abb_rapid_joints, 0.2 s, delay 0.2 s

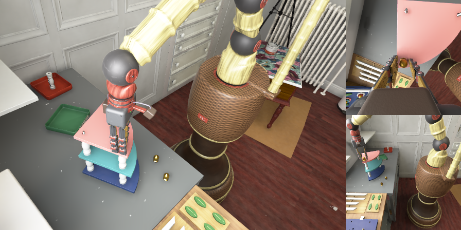R joints 0 27 22 72 0 58 61, 709 4 1030, 0 0 -100, -87 -49 0, 34. Torso joints 248. Base. Camera 997 371 1628, -59 -41 -70, -67 73 14
MoveAbsJ [-0.2,27.1,22.1,72.4,0.0,58.1,60.8], vmax, fine, tool0;
g_MoveTo 34.2;
Set_torso [248.3];
Set_base [0.0,0.0,0.0];

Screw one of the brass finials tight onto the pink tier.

MoveAbsJ [-0.2,27.0,22.2,72.3,-0.1,58.2,8.0], vmax, fine, tool0;
Set_base [0.1,0.0,0.0];
